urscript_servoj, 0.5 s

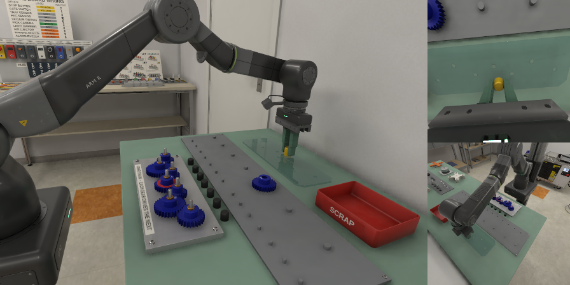R joints -9 67 34 0 79 10, 783 53 29, 0 0 -100, 1 100 0, 21. Torso joints 390. Base. Camera 310 -550 323, 33 87 -35, 94 -34 3
servoj([-0.1637, 1.1687, 0.5973, -0.0005, 1.3757, 0.1760])
rq_move(206)
set_torso([0.390])
set_base([0.000, 0.000, 0.0000])

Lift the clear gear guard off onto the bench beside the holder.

servoj([-0.1638, 1.1896, 0.6118, -0.0009, 1.3382, 0.1761])
rq_move(180)
set_base([0.000, 0.000, 0.0001])
